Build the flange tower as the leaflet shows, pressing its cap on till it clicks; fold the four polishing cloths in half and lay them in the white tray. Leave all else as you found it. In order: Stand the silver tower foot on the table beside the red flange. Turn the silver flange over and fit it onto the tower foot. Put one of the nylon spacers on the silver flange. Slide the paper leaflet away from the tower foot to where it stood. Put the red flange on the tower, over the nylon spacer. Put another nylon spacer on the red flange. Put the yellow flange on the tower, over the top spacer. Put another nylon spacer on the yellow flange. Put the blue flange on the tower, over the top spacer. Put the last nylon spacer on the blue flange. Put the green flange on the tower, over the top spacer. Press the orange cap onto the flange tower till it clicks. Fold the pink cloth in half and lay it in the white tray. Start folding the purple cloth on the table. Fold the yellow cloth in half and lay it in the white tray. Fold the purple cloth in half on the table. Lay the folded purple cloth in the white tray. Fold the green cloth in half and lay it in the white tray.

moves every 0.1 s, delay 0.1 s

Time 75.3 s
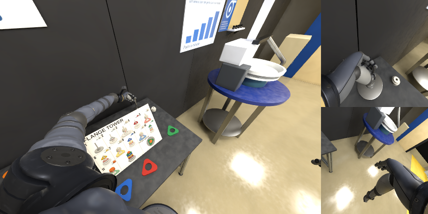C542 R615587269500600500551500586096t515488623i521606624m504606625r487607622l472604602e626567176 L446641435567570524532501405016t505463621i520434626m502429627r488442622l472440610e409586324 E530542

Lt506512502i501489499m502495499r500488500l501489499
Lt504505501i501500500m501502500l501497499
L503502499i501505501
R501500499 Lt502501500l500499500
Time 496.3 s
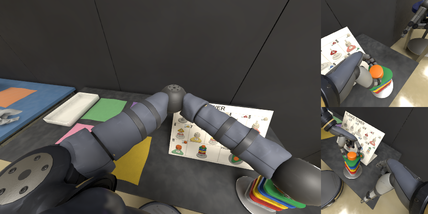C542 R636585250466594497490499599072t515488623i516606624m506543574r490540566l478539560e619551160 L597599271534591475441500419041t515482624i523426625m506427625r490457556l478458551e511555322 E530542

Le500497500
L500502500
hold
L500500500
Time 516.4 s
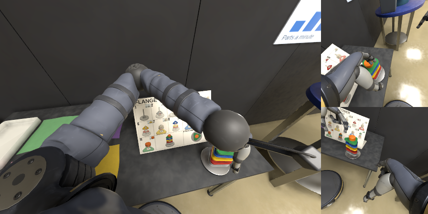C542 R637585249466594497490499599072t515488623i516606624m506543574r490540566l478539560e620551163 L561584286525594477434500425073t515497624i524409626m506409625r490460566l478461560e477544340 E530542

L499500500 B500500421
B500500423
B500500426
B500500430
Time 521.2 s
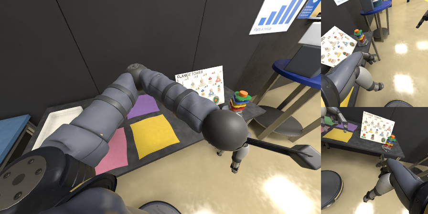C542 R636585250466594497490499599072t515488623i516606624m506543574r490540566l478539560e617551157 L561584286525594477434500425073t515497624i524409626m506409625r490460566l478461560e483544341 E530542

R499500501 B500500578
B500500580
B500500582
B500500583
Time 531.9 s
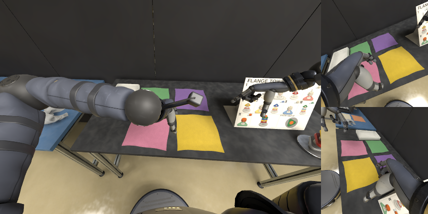C546 R595583331475594477431499572072t515488623i516606624m506543574r490540566l478539560e636550249 L513582313534594498494500400073t515497624i524409626m506409625r490460566l478461560e416543306 E492546

Lt500513499i494487498m500542458
Lt500511499i494491498m501529457
hold
hold
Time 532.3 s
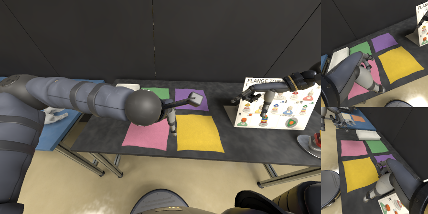C546 R595583331475594477431499572072t515488623i516606624m506543574r490540566l478539560e636550249 L513582313534594498494500400070t515510623i517396624m505454587r490460566l478461560e416543306 E492546

Lm500501496
hold
Lm500500499
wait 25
R490503500500503499500t500502500i500495501 L492503504t500498500i500504501
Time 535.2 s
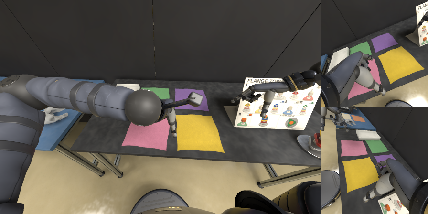C546 R595583331475594477431499572072t515488623i516606624m506543574r490540566l478539560e636550249 L513582313534594498494500400072t515512623i515394624m506457574r490460566l478461560e416543306 E492546

R480508501501506497500t500510502i500484502 L484507508t500490501i500516502
R469512502502508495500t500512501i499483501 L474511512500501499500t500488501i500518501
R462514503502510495500t500515501i500486501 L468512515t500485501i500514501
R459515503502511495500t500511500i500488500 L466513516500501499500t500486500i500512500
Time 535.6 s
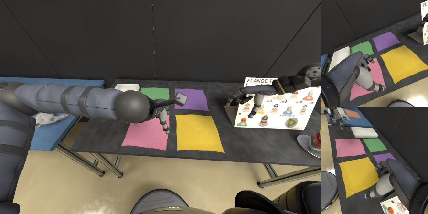C546 R585587332478595480438502578053t515498625i515590625m506543574r490540566l478539560e636549249 L505586317535594497493500400053t515502624i515411625m506457574r490460566l478461560e408546303 E492546

R460516503502512494500t500512500i500488500 L467514516t500486500i500512500
R460516503502512494500t500512500 L468514516500501500500t500487500i500505500e467509477
R460515503502512495500t500511500 L468514516500502500500t500488499i500509499m500500499r500500499l501500499e469507476
R460515503502512495500t500505500i500494500l500500499e498506514 L467514516t500499500i500502500m501500500r499500500l501500500e471509475
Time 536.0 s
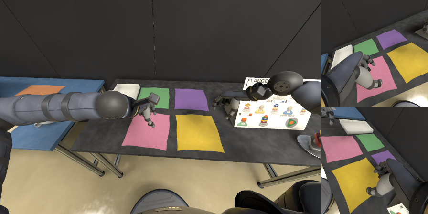C546 R568594334483598486453504588032t515513625i515577625m506543574r490540566l478539560e636550254 L491592324535594497491500400032t515486624i515421625m506457574r490460566l478461560e392551294 E492546

R459516503502512494500t500499500i500499500l501500500e491510536 L467514516500501499500t499500500i500503500m501500500e473509476
R459516503502512494500t500503499i500495499 L468514516t501486498i502515497m500500498r500499499l500499499
R460516504502512494500t500502500i500502500 L467514517500501499500t500499500i500499500m499500500r500500501l500499500
R460517504502512494500 L467513517
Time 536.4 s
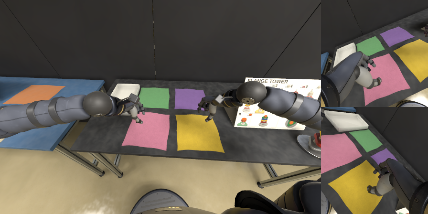C546 R551601335489599491469505595027t515516624i515573625m506543574r490540566l479539560e633555269 L477598332536593496490500401018t515477624i516432624m507456573r490460565l479461559e381555283 E492546

R460517504502512494500 L468514516500501499500r500500501l500500501
R462518503503511495500 L470516515m500500501
R464522503502510495500 L472519514
R466526503501509495500 L478524513
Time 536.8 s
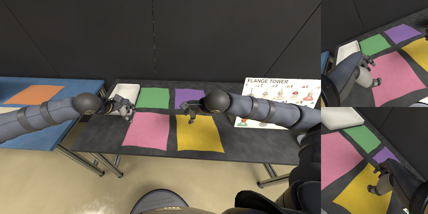C546 R534609337496600496486504599027t515518625i515576625m506543574r490540566l479539560e620564291 L463605339537593495488500401027t515483624i515424625m506457574r490460566l478461560e374558274 E492546

R467527503502509495500 L485529511500501500500e498509495
R467528503502509495500 L490534509e501511499
R468529503502509496500 L492536508e502514500
R468529502502508496500 L493537508e503513502
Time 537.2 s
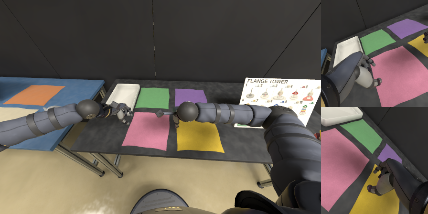C546 R520622339503600498500502600027t515518625i515576625m506543574r490540566l479539560e602574307 L457618343537593495487499401028t515483624i515424625m506457574r490460566l478461560e373562271 E492546

R469527502501508496500e456517517 L494535507
R476521502501507496500 L495527505
R485514501501504498500 L497518504
R493507500501502499500 L499508502
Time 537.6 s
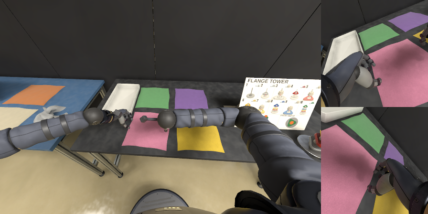C546 R508632340509600499511500599027t515518625i515576625m506543574r490540566l479539560e584581314 L455632346537593495487500401028t515483624i515424625m506457574r490460566l478461560e375567272 E492546

L500502500
hold
hold
R500503500 L500504500
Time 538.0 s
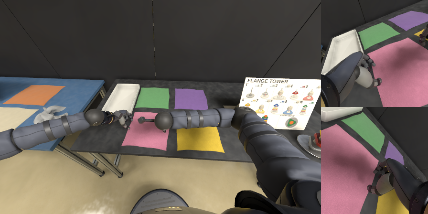C546 R507633340509600499513500599027t515518625i515576625m506543574r490540566l479539560e581583315 L454633347537593495487500401028t515483624i515424625m506457574r490460566l478461560e375569273 E492546

R501507501 L501507501
R501509501 L502508501
R501508501 L502509500501499500500
R501508500499499501500 L501509500
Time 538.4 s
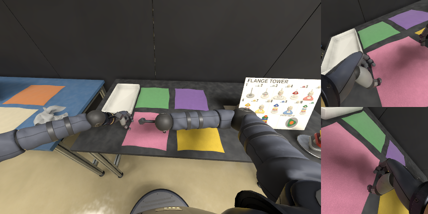C546 R507636341509600499512500599027t515518625i515576625m506543574r490540566l479539560e581584314 L455636347537593495487500401028t515483624i515424625m506457574r490460566l478461560e375570273 E492546

R501508500 L501508501
R501505501500500500500
hold
hold
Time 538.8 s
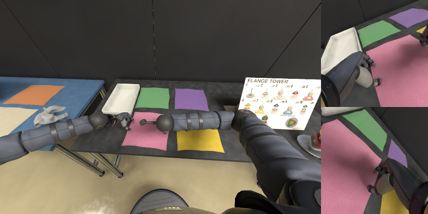C546 R508639341509600498512500599027t515518625i515576625m506543574r490540566l479539560e582585313 L455639347537593496488501401028t515483624i515424625m506457574r490460566l478461560e376572273 E492546

hold
R500500499 L500501500
R500501499
R501502500 L500502500
R500503500
R500502500 L500501499
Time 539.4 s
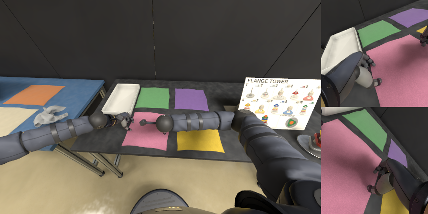C546 R508639341508600499512500599027t515518625i515576625m506543574r490540566l479539560e582585313 L455639347537593496488501401028t515483624i515424625m506457574r490460566l478461560e376572273 E492546

R500501500 L500502499
R500501500
R500502500 L500502500
R500502500
L500503500
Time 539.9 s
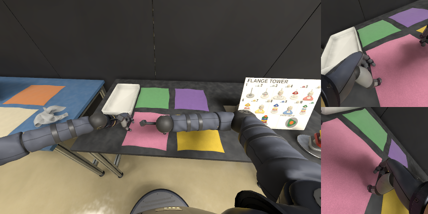C546 R508640341508600499512500599027t515518625i515576625m506543574r490540566l479539560e582586313 L455640348537593496488501401028t515483624i515424625m506457574r490460566l478461560e376573273 E492546

R500503500
Rt500499500 L500504500
Rt500505500i500495500 Lt500495500i500504500
hold
Li500505500
Rt500506500i500494500 Li500505500
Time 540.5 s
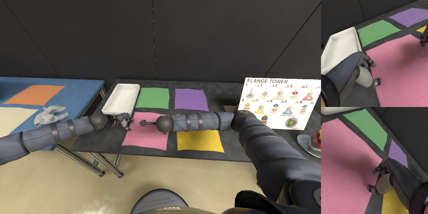C546 R507640341508600499512500599025t515519625i515573626m506543574r490540566l479539560e582586314 L455640348537593496488501401026t516482624i515426625m506457574r490460566l478461560e376573274 E492546

Ri500495500
Rt500506500i500494500 L501503501t499500500i499505500
Rt500502499i500493499 Li499505500
Ri500493499 Li500505500
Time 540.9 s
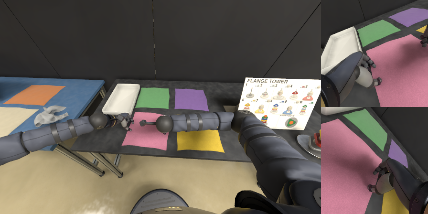C546 R507640341508600499512500599023t514519625i515571626m506543574r490540566l479539560e582586314 L455640348537593496488500401023t515482624i515431626m506457574r490460566l478461560e376573274 E492546

Rt501502499i501493499 L500504500i500506500
Rt501502500 Li500506500
Rt501501500i501495500 Li500506500
Ri500495500 Li501507499
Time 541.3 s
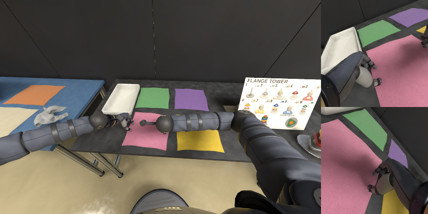C546 R507640341508600499512500599021t515518625i515567625m506543574r490540566l479539560e582586314 L455640348537593496488501401022t515483624i515435626m506457574r490460566l478461560e376573274 E492546

Ri500494500 Lt500499500i501508499
Ri500493500 Li501509499
Ri501492500
Ri501491499 Li501505500
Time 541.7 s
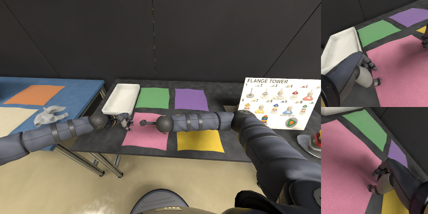C546 R507640341508600500512499599019t515519624i515564627m506543574r490540566l479539560e582586314 L455640348537593496488501401017t515482624i516443625m506457574r490460566l478461560e376573274 E492546

Ri502489499 Li501505500
Ri502488498
Ri502488498 Li500505499
Ri502487497 Li500505499
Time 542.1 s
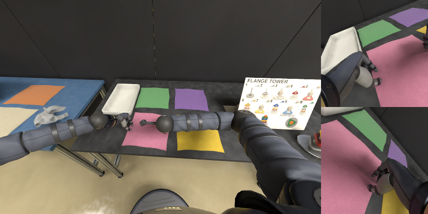C546 R508639342508600500512499599016t515519624i516559627m506543574r490540566l479539560e582586314 L455640348537593496488500401015t515482624i517448626m506457574r490460566l478461560e376573273 E492546

Lt500490499i501507498
Rt500508499i501489497 Lt501474494i504521490m500500497r500500497l501500498
Rt502523494i504479490m500500498r500500498l500500498 Lt503459486i507532479
R501503500t504537487i507468480m500500497r500500497l500500497 Lt504458483i507530477m500500497r500500497l501500497
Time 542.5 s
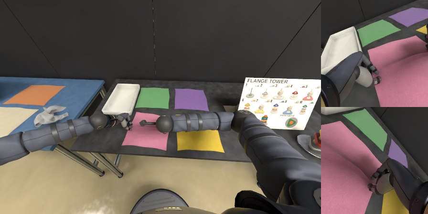C546 R508640341508600499512500599007t515523624i517546624m506543574r490540566l479539560e582586314 L455640347537593496488500401000t516472623i519462621m506457573r490460565l479461559e376573274 E492546

Rt504540484i507469477m500500497 Li506525480m500500497r500500497l501500497
R501503502t504538484m500500497r500500497l501500497 Lt505463484i506523481m500500497r500500497
Rt505539483m500500497r500500497 L499504502t502489498i500499500m500500502r500500502l500500502
Rt506539482i507471478m500500497l501501498 Lt504474492i503512492m500500501r500499501l500500501
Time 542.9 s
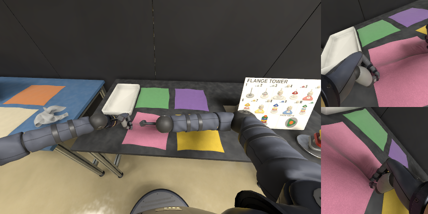C546 R507640341508600499512500599000t514529623i519540622m506544570r490540562l479539556e582586314 L455640347537593496488501401000t514470623i519464619m506457569r490460561l479460555e376573274 E492546

Rt506539482m500500497r500500497l500500498 Lt506461482i506525480m500499498r500499499l500499499
Rt506539482m500500497l500500498 Lt505461482m500500497r500500497l500500498
R501504502m500500497r500501497l500500498 L499504502t505461481m500500497r500500497l500500498
Rm500500497l500501498 Li506524481m500500497r500500497l500500498
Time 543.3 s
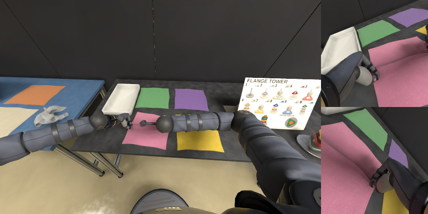C546 R507640341508600499512500599000t514530624i518541622m506544566r490540559l479539553e582586314 L455640347537593496488501401000t514469623i519464620m506456568r490460561l479460555e376573274 E492546

Rr500501498 Ll500499498
Rm500501498r500501498l500501499 L498504503m500500497r500499497l500499498
Rl500501499 Lt507462482m500500497l500499498
Rm500501499r500501499 L498502503m500499498l500499498
Rr499502499l500501499 L498500503m500499498r499499499
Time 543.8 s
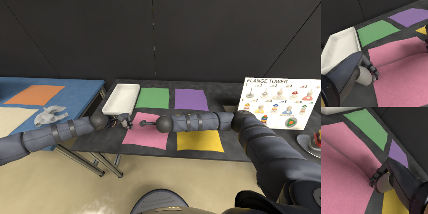C546 R507640341508600499512500599000t514530624i518541622m506544563r490542556l478541551e581586314 L455640347538593496488500401000t513468623i519463620m506456564r490459558l478459552e376573274 E492546

L499498503t508463482i506525480r499499499
Rt506539481 L500495503
L501494503499501500500t509483491i503511491m500500501
L502495503498501500500t507503502i498488505m500501505r500501504l501501503
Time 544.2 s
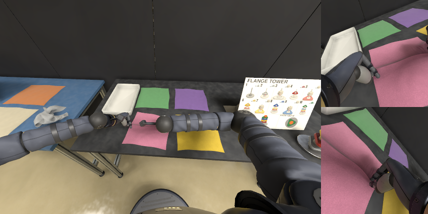C546 R507640341508600498512501599000t513530624i518541622m506545563r490543556l478542551e582586314 L455639348537593496488501401000t510448616i521473613m506455563r490458556l478458551e376572274 E492546

L503497503498501500500t502526508i494460512m500502508r500502508l501503505
L503498503497502501500t500534508i494456511m500500506l500502504
L503499503497502501500i495462510m500500506l500501502
L503500503497502501500t505521504i497474504m500500502r500500502l500500502
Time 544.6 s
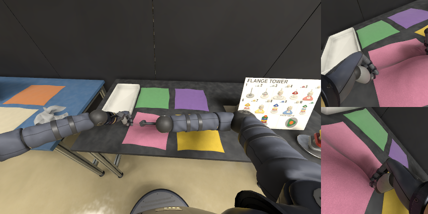C546 R507640341508600498512501599000t513530623i518541622m506545563r490543556l478542551e582586314 L456637349537593492486497401000t509462621i518449622m506457570r490460563l479461556e377571276 E492546

L503501502497502500500t504507501m500500502r500500502
L502501503498501500500i500495500m500500502
L501501502t502501500l501500502
L501500501
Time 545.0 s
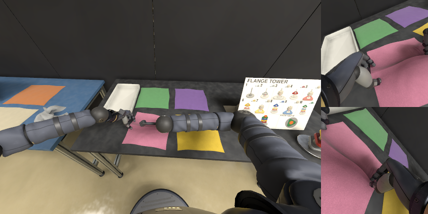C546 R507640341508600498512501599000t513530623i518541622m506545563r490543556l478542551e582586314 L457637349536593488484494402027t514482624i515424626m506456573r490460566l478461557e379570278 E492546

Lm500500501
Ll500500501
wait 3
L500502502
hold
hold
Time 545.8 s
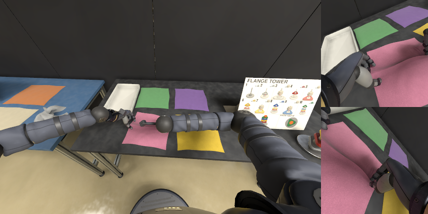C546 R507640341508600498512501599000t513530623i518541622m506545563r490543556l478542551e582586314 L457637349536593488484494402028t515483624i515424626m506456574r490460566l478461559e379570278 E492546

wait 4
L502502500499500500500
L504504499
L504505499
L503505500
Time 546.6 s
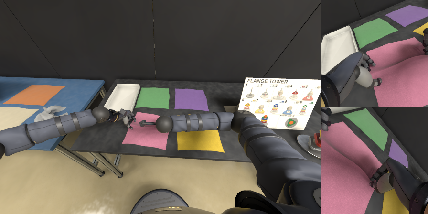C546 R507640341508600498512501599000t513530623i518541622m506545563r490543556l478542551e582586314 L458638349536592487484493402028t515483624i515424626m506456574r490460566l478461559e379570279 E492546

L502503500
hold
hold
hold
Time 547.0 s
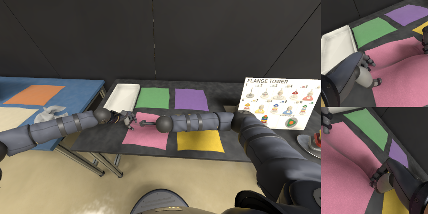C546 R507640341508600498512501599000t513530623i519541622m506545563r490543556l478542551e582586314 L459639349536592487484493402028t515483624i515424626m506456574r490460566l478461559e380571279 E492546

L500502501
L500503501
L501504501
L501505501
hold
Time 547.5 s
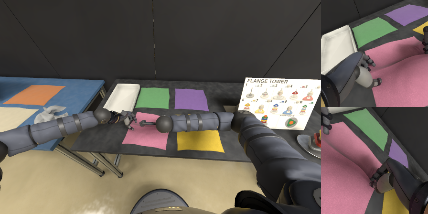C546 R507640341508600498512501599000t513531623i519541622m506545563r490543556l478542551e582586314 L459639349536592488484493402027t515483624i515425625m506456574r490460566l478461559e380571279 E492546

L500505500499501501500
Li499498500
hold
hold
Li499497500
hold
L500505500i499497501
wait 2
Li499496501
L500505500499500500500
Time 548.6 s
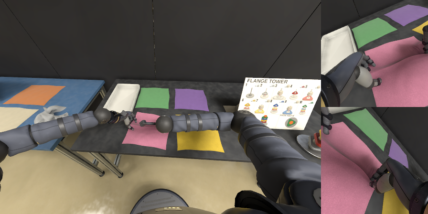C546 R507640341508600498512501599000t513531623i519541622m506545563r490543556l478542551e582586314 L459639349535593488483494402027t515483624i515425625m506456574r490460566l478461559e380571279 E492546

L500505500500500500500
L500505500501500500500
L500505500501500500500i500495500
hold
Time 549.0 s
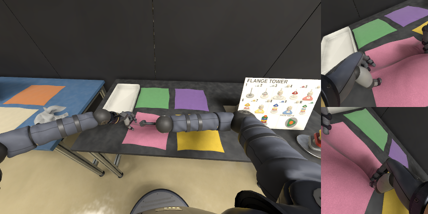C546 R507640341508600498512501599000t513531623i519541622m506545563r490543556l478542551e582586314 L459639349536593490483496402027t515483624i515425626m506456574r490460566l478461559e379572279 E492546

hold
Li499495500
hold
Lt500495500i500504500
hold
Lt500495500
Lt500496500i500505500
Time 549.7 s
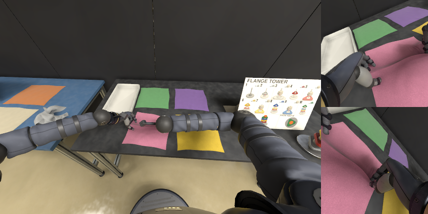C546 R507640341508600498512501599000t513531623i519541622m506545563r490543556l478542551e582586314 L459640349536593491483497402024t515480624i515426625m506456574r490460566l478461559e379572278 E492546

Lt500496500i500505500
L501504499499500500500t500496500i500505500
Lt500496500i500506500
Lt500496500i500507500
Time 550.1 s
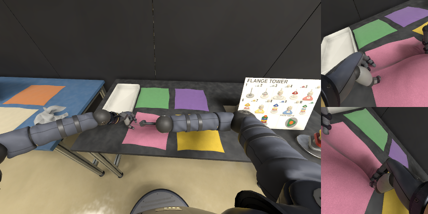C546 R507640341508600498512501599000t513530623i519541622m506545563r490543556l478542551e582586314 L459639349536593491483497401018t515475624i515427626m506456574r490460566l478461559e379572278 E492546

Lt500496500
Lt500496500i500509499
Lt499496500i500510499
L500505498t499496500i500510499
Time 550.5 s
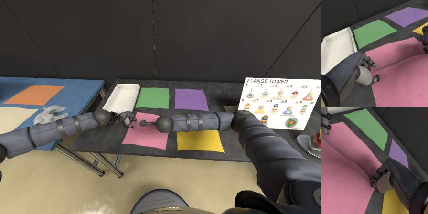C546 R507640341508600498512501599000t513531623i519541622m506545563r490543556l478542551e582586314 L459639349536593491483497401013t515470624i515429627m506456574r490460566l478461559e379572278 E492546

Lt500496500i501509499
Lt500496500i501510499
L500505499t500496500i501509499
L500505499t500496500i500508499
